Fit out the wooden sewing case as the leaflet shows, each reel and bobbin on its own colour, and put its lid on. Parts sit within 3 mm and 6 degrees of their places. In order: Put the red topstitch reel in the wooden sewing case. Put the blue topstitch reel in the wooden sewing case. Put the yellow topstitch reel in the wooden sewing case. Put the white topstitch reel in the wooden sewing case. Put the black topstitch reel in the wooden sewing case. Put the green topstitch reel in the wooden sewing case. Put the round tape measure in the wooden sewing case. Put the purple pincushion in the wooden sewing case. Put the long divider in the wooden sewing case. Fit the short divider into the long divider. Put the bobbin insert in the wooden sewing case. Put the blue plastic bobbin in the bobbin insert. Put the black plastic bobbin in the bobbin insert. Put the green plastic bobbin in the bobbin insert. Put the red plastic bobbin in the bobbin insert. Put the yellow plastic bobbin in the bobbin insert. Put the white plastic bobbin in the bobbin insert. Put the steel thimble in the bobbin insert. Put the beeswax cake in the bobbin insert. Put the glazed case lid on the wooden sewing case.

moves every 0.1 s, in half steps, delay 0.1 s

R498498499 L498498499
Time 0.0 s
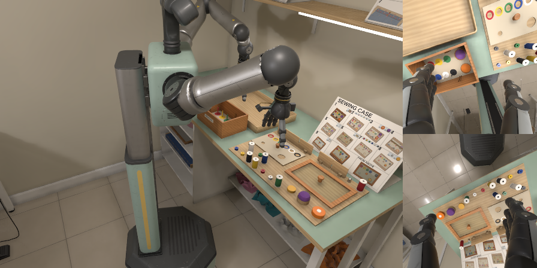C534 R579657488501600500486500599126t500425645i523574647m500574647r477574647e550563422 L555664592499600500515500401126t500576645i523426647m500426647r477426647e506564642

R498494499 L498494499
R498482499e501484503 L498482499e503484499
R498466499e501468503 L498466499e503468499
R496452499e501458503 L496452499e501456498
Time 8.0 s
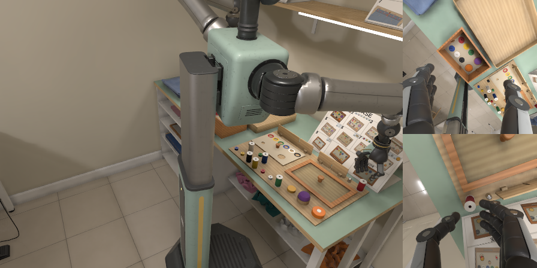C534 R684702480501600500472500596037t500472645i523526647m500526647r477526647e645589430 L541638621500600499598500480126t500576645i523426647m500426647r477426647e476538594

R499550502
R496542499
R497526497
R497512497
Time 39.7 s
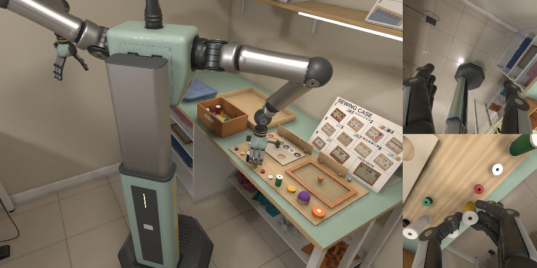C534 R571714515500600500477500403026t500478644i523519646m500522647r477519646e596586469 L342638585501600500566500575126t500576645i523426647m500426647r477426647e333539516

R505432508m500494499
R511414515500498500500
R525416531
R537428544498498499500
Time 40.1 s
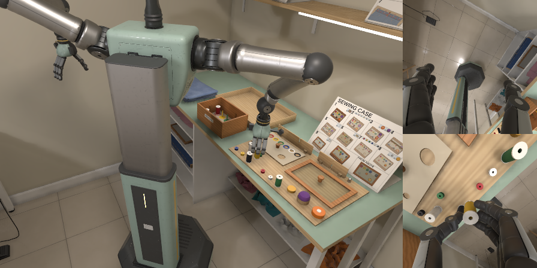C534 R573698517500600501477501403026t500479645i523517646m500522647r477516646e592580462 L342638585501600500566500575126t500576645i523426647m500426647r477426647e333539516

R550440560498496499500
R561456572497494501500
R567474583497494501500e533528555
R568486586498494499500
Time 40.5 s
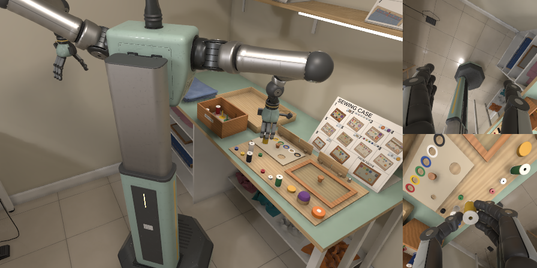C534 R582687529500600500480500402026t500479645i523516646m500522647r477516646e593580465 L341638585501600500566500575126t500576645i523426647m500426647r477426647e333539516

R562492590500492500500
R550498589500492500500
R534500592500494500500
R516500594499494497500
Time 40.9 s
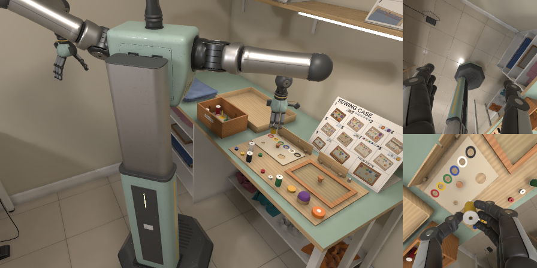C534 R596685548499600499485499401026t500479645i523516646m500522647r477516646e600586481 L342638585501600500566500575126t500576645i523426647m500426647r477426647e333539516

R496500595499494497500
R481498595501494498500e511516596
R464498595500494500500e503512599
R450496594500494500500e497512604
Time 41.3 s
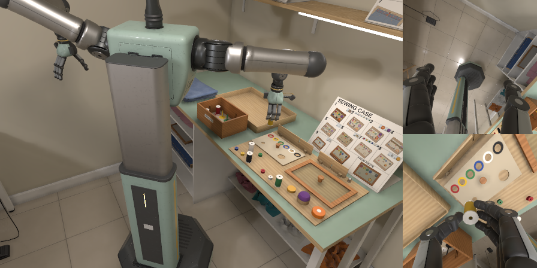C534 R595685572500600498490498400026t500479645i523516646m500522647r477516646e604591502 L342638586501600500566500575126t500576645i523426647m500426647r477426647e333539516

R437500587500494500500e491506603
R432498585501492498500e485494603
R427498581501492498500e478482605
R422498577500494500500e471470606
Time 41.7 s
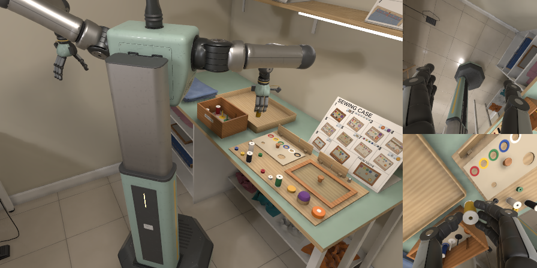C534 R583685590500600498495498400026t500479645i523516646m500522647r477516646e602592525 L342638586501600500566500575126t500576645i523426647m500426647r477426647e333539516

R418498576500494500500e462466606
R421498573500494500500e454470600
R421498573500494500500e446476597 L499498497
R419498572500494500500e442490591
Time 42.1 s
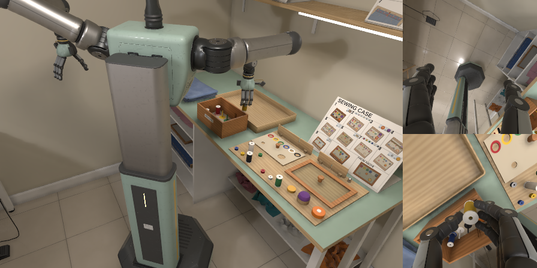C534 R566685607500600497500497400026t500479645i523516646m500522647r477516646e594585548 L342638586501600499566500576126t500576645i523426647m500426647r477426647e333539515

R417500573e437498587
R419500572500498500500e433504582
R425500570
R432502560
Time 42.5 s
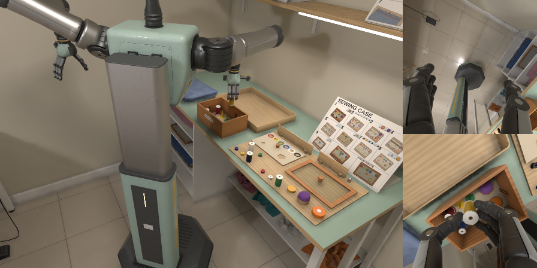C534 R546685626500600497503497400026t500479645i523516646m500522647r477516646e580584567 L341638586501600500566500575126t500576645i523426647m500426647r477426647e333539516

R455504539
R478510519
R493508506
hold
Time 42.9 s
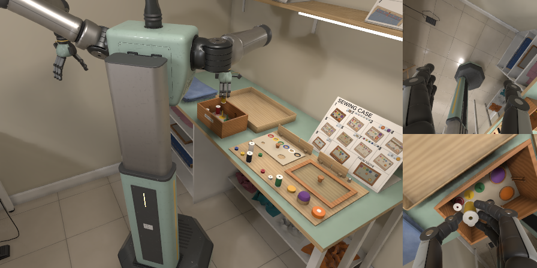C534 R537687634500600496503496400026t500479645i523516646m500522647r477516646e569586576 L341638586501600499566500575126t500576645i523426647m500426647r477426647e333539515

hold
hold
hold
hold
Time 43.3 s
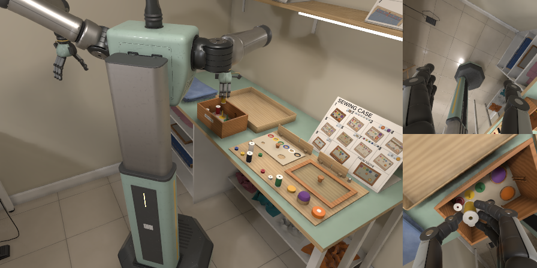C534 R537687634500600497503497400026t500479645i523516646m500522647r477516646e569586576 L341638586501600500566500575126t500576645i523426647m500426647r477426647e333539515

hold
R504498495
hold
hold
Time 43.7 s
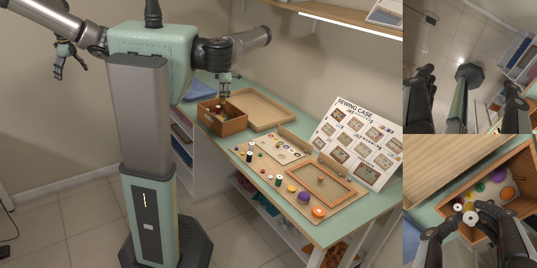C534 R537687634500600497503497400026t500479645i523516646m500522647r477516646e569586576 L341638586501600499566500575126t500576645i523426647m500426647r477426647e333539515

hold
R501518496
R500540496
R500552496501498503500
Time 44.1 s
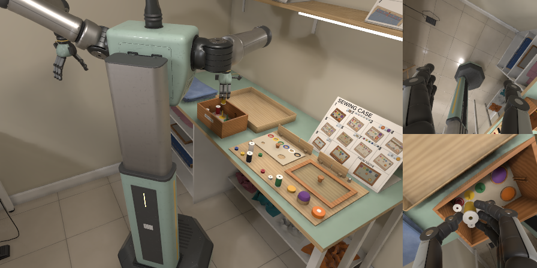C534 R537689634500600497503497400026t500479645i523516646m500522647r477516646e569587576 L341638586501600500566500575126t500576645i523426647m500426647r477426647e333539515

R499552497
R501540496
R501526496
R503518499
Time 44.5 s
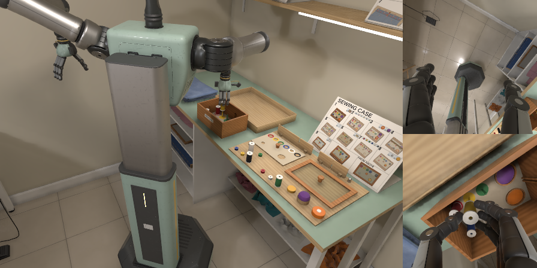C534 R537699633499600497504497400026t500479645i523516646m500522647r477516646e568594577 L341638586501600499566500575126t500576645i523426647m500426647r477426647e333539515

R501518496
R501524496
R501532498
R501536498
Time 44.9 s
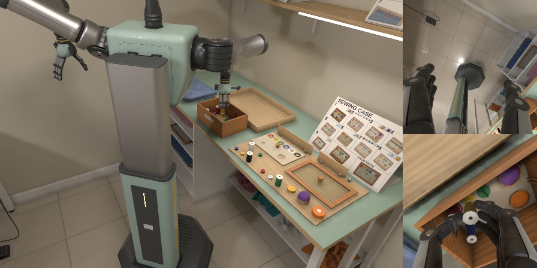C534 R537705633499600497504497400026t500479645i523516646m500522647r477516646e567596577 L341638586501600500566500575126t500576645i523426647m500426647r477426647e333539515

R501536498
R501528496
R501516496
R501506498
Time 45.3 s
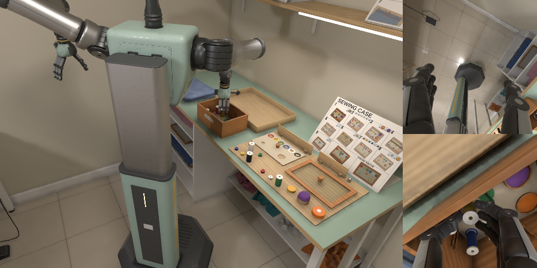C534 R537712633499600497504497400026t500479645i523516646m500522647r477516646e565601578 L341638586501600499566500575126t500576645i523426647m500426647r477426647e333539515

hold
hold
R501500496t500502500m500495499
R502500494t500501500m500498500
Rt500499500m500501500
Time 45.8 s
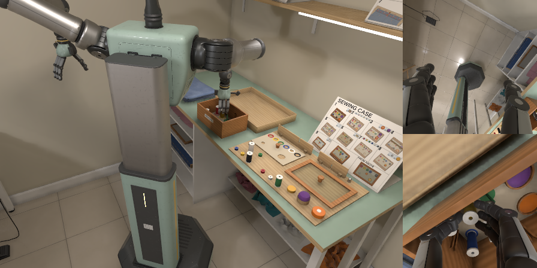C534 R537713633499600497504497400026t500479645i523516646m500522647r477516646e564602578 L341638586501600500566500575126t500576645i523426647m500426647r477426647e333539515

Ri500501500r500501500
R501498496t500499500i500502500m500501500r500502500
Rt500499500m500501500
Rt500497500i500504500m500503500r500504500
Rt500497500m500502500
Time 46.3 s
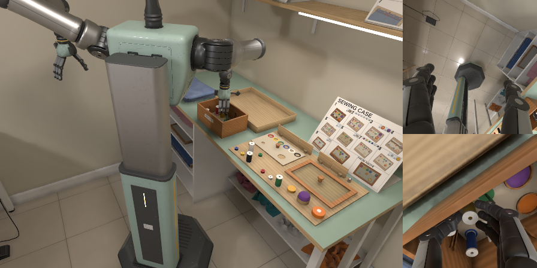C534 R537713633499600497504497400029t500477645i523518646m500523647r477518646e565602578 L341638586501600499566500575126t500576645i523426647m500426647r477426647e333539515

hold
Ri500503500r500503500
Rm500499499
R501496498i500503501r500503501
R501480498
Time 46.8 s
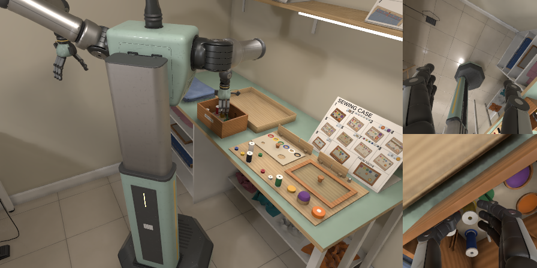C534 R537713633499600497504497400033t500474645i523522646m500524647r477522646e565602578 L341638586501600500566500575126t500576645i523426647m500426647r477426647e333539515

R501458496t500499500i500503501m500501500r500503501
R506438489t500498500i500503500m500503500r500503500
R511430476
R518438451m500502500e546454468
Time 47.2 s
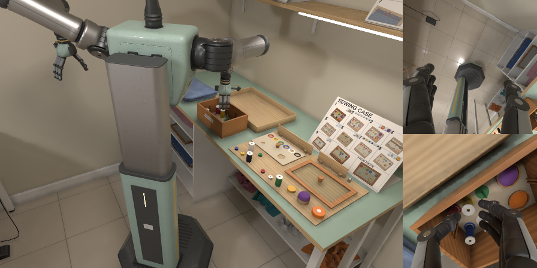C534 R537705632499600497504497400034t500474645i523525647m500525647r477525647e568597576 L341638586501600499566500575126t500576645i523426647m500426647r477426647e333539515

R528452425e561464452
R536468409e568476434
R540478400500500500500
R538486399
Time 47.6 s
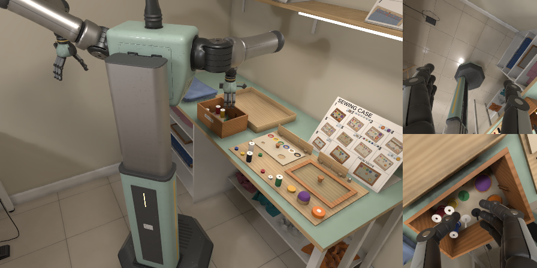C534 R544693615500600498504498400037t500472645i523526647m500526647r477526647e581589565 L341638586501600499566500575126t500576645i523426647m500426647r477426647e333539515

R539496397500500500500
R539496397
R538498399
R538498399500500500500
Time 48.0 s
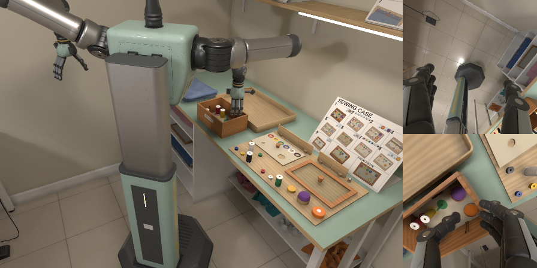C534 R553693593500600499504499400037t500472645i523526647m500526647r477526647e594588547 L341638586501600500566500575126t500576645i523426647m500426647r477426647e333539516

R540498400
R541502398500502500500
R539506397
R537510396502500501500
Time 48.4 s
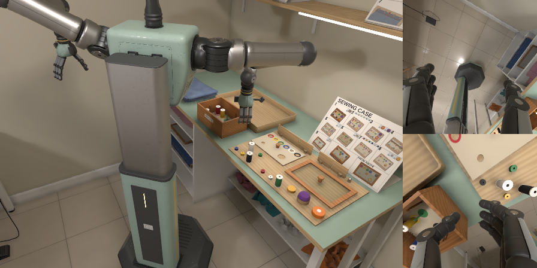C534 R561693571500600499503499400037t500472645i523526647m500526647r477526647e602589524 L342638586501600500566500575126t500576645i523426647m500426647r477426647e333539516

R537516403
R534530410
R528540427
R518540453
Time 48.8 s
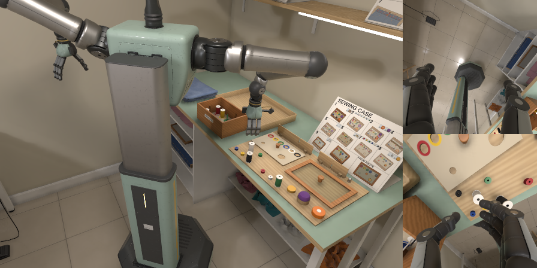C534 R569698551500600500503500400037t500472645i523526647m500526647r477526647e604590498 L342638585501600500566500576126t500576645i523426647m500426647r477426647e333539516

R508534478
R503520493
hold
hold
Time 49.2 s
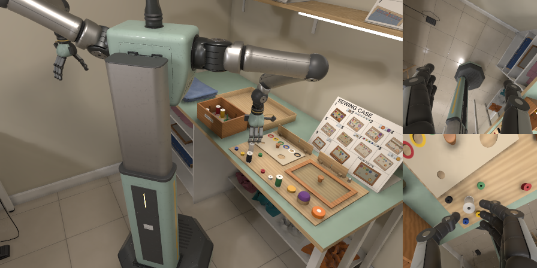C534 R571704547500600500503500400037t500472645i523526647m500526647r477526647e603591494 L342638586501600499566500575126t500576645i523426647m500426647r477426647e333539516

hold
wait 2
R498500499
hold
R498500499
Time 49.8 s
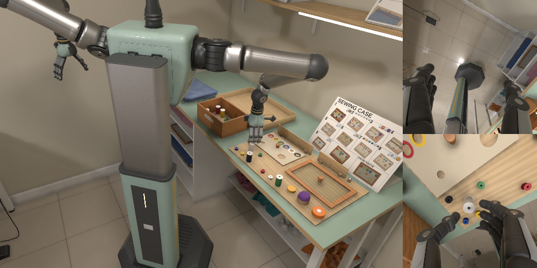C534 R571704547500600500503500400037t500472645i523526647m500526647r477526647e603591494 L342638585501600500566500575126t500576645i523426647m500426647r477426647e333539516

hold
hold
hold
R501512498
R501526498
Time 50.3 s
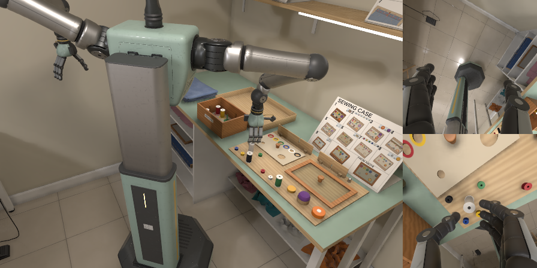C534 R571704547500600500503500400037t500472645i523526647m500526647r477526647e603591494 L342638585501600500566500575126t500576645i523426647m500426647r477426647e333539516

R500534500
R500536500
R501530498
R499518497
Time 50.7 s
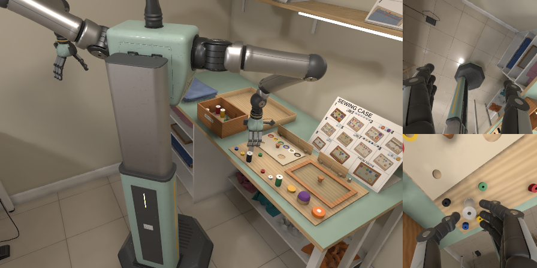C534 R571712547500600500503500400037t500472645i523526647m500526647r477526647e603593498 L342638585501600500566500575126t500576645i523426647m500426647r477426647e333539516

R499508497
hold
hold
Rt500502500i500498500m500498500r500498500
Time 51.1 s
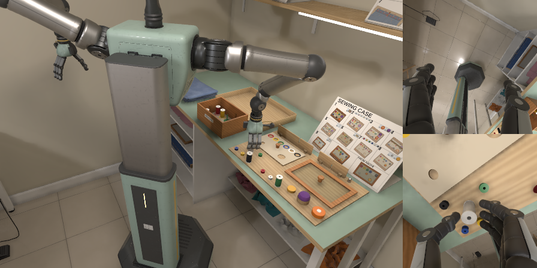C534 R571714547500600500503500400037t500472645i523526647m500526647r477526647e603594500 L342638585501600500566500575126t500576645i523426647m500426647r477426647e333539516

Rt500506500i500495500m500495500r500495500
Rm500492500
Rt500506500i500495500m500495500r500495500
Rt500506500i500495500m500495500r500495500
Rt500501500i500495500m500499500r500495500
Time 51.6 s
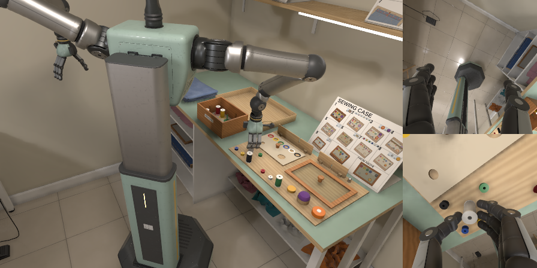C534 R571714547500600500503500400026t500478645i523521647m500521647r477521647e604594500 L342638586501600500566500575126t500576645i523426647m500426647r477426647e333539516

Rt500503499i500499500m500498500r500499500
Rt500504498i500500499m500497499r500500499
R500496500
R500480500t500505499i500498500m500494499r500498500
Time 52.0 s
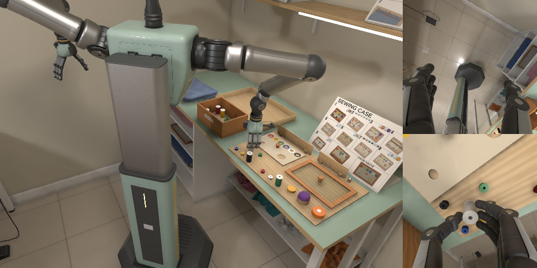C534 R571714547500600500503500400025t500479645i523518647m500521647r477518647e603594500 L342638586501600500566500575126t500576645i523426647m500426647r477426647e333539516

R498460499
R495438502
R492422510501498498500
R483420523501490498500
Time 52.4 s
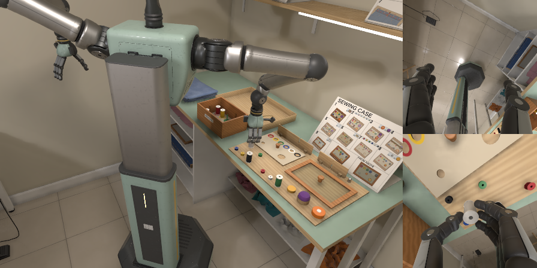C534 R570704548500600500503500400024t500480645i523517646m500521648r477517646e603592496 L342638586501600500566500575126t500576645i523426647m500426647r477426647e333539516

R473428537498482499500
R463440552498474499500
R457456563498470499500
R452468572497466501500
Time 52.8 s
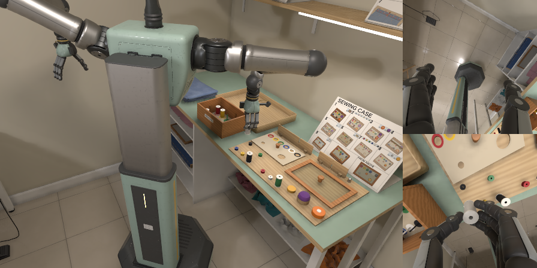C534 R565690555501600501516500401024t500480645i523517646m500521648r477517646e604590501 L342638585501600500566500575126t500576645i523426647m500426647r477426647e333539516

R448478575498464499500
R447486574498464499500e483490618
R444492575500464500500e476480615
R444496575500464500500e463476614
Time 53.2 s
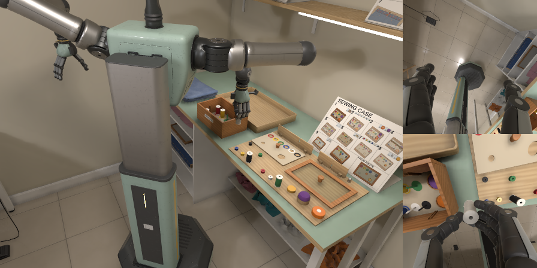C534 R552685574501600499544499410024t500480645i523517646m500521648r477517646e602589525 L342638586501600499566500575126t500576645i523426647m500426647r477426647e333539516

R447498574500466500500e456484605
R448500576500466500500
R446500576500464500500
R446498576500464500500
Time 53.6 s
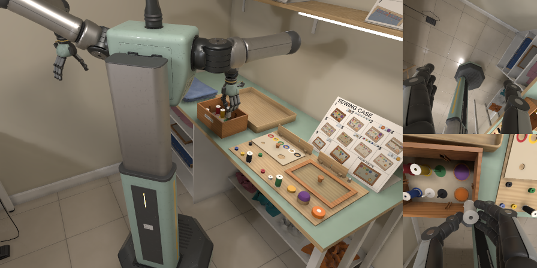C534 R540685591502600499566498425024t500480645i523517646m500521648r477517646e593585549 L341638586501600500566500575126t500576645i523426647m500426647r477426647e333539516

R445500578500466500500
R444500579500472500500m500493498
R444500581502480501500
R449500573502490501500e434488561
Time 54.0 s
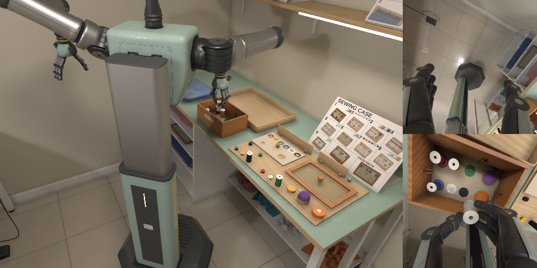C534 R527685609502600498582497443024t500480645i523517646m500521648r477517646e580585567 L341638586501600500566500575126t500576645i523426647m500426647r477426647e333539515

R454500564e432478556 Le499500504
R471504543503498499500e450486537
R486512520
R497506507
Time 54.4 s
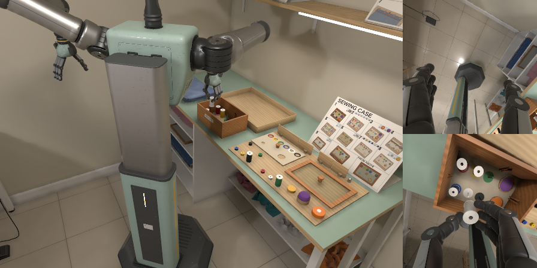C534 R519686621503600498584497446023t500480645i523517646m500521647r477517646e567582578 L341638586501600499566500575126t500576645i523426647m500426647r477426647e333539515

hold
hold
hold
R501518498
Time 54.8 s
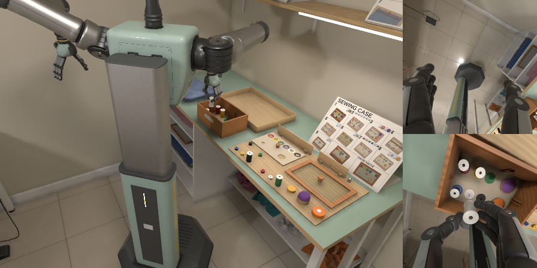C534 R519687622503600499584497446023t500480645i523517646m500521647r477517646e566583579 L341638585501600500566500575126t500576645i523426647m500426647r477426647e333539515

R501540498498500499500
R503552497497502497500
R503550497
R503540497498500499500
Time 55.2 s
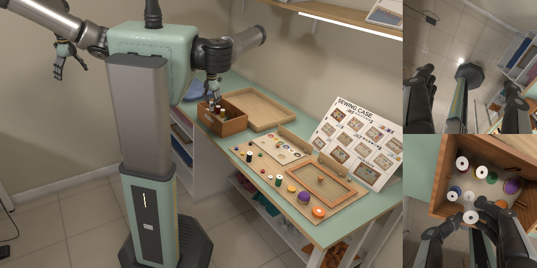C534 R519696622504600497583495445023t500480645i523517646m500521647r477517646e564587580 L341638586501600500566500575126t500576645i523426647m500426647r477426647e333539515

R503526497
R501518498
R499518497
R501524498
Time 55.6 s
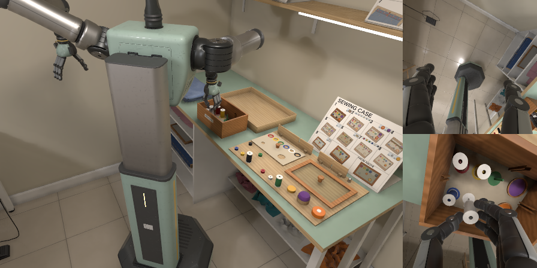C534 R519701622504600496583495445023t500480645i523517646m500521647r477517646e562592581 L341638586501600500566500575126t500576645i523426647m500426647r477426647e333539515

R501532496
R501536498
R503534499
R501526496
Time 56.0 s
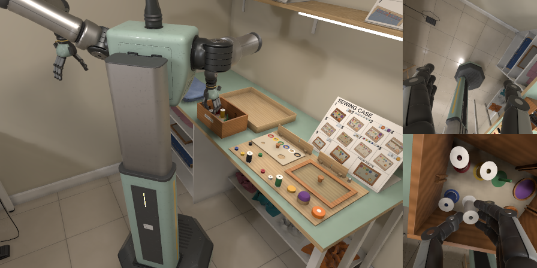C534 R519709622504600496583495445023t500480645i523517646m500521647r477517646e560596582 L341638586501600500566500575126t500576645i523426647m500426647r477426647e333539515

R501516498
R501508498
hold
hold
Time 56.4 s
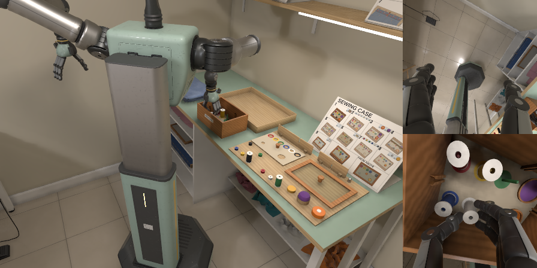C534 R519713622504600497584495445023t500480645i523517646m500521647r477517646e559599582 L341638586501600500566500575126t500576645i523426647m500426647r477426647e333539515

hold
hold
R503498497
hold
R503498497
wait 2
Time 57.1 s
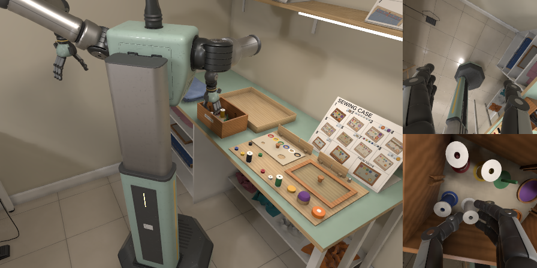C534 R519713622504600497584495445023t500480645i523517646m500521647r477517646e560599582 L341638586501600500566500575126t500576645i523426647m500426647r477426647e333539515

hold
R501498496t500502500m500496499
R504498495t500499500m500499500
Ri500501500m500501500r500501500
hold
Rt500500499i500502500m500502500r500502500
Rt500499500i500502500m500502500r500502500
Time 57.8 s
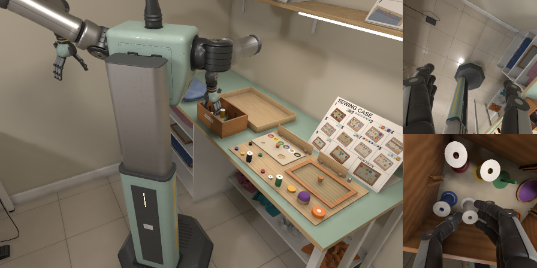C534 R519712622504600497584495445026t500478646i523517647m500522648r477517647e560599581 L341638586501600499566500575126t500576645i523426647m500426647r477426647e333539515

Rt500495500i500506500m500505500r500506500
Rm500503499
Rt500496499m500501499
Rt500499499
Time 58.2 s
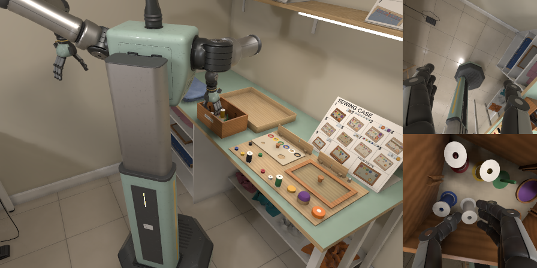C534 R520713622504600497584495445031t500476645i523520647m500524648r477520647e560599581 L341638586501600500566500575126t500576645i523426647m500426647r477426647e333539515

Ri500501500m500499500r500501500
R501496498t500501500
R501484498
R501468496t500498500i500503500m500502500r500503500
R502448494
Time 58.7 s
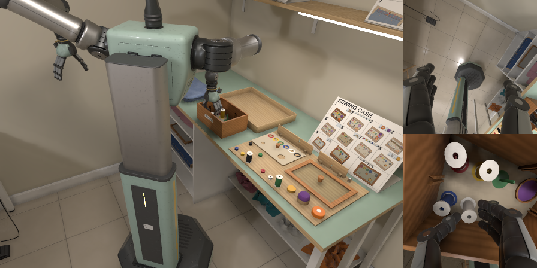C534 R520711622504600497584495445033t500474645i523523647m500524647r477523647e561598581 L341638586501600499566500575126t500576645i523426647m500426647r477426647e333539515

R505432491
R512430473503506503500
R520442454504510506500
R526460443504510506500e559472456 Le499498504
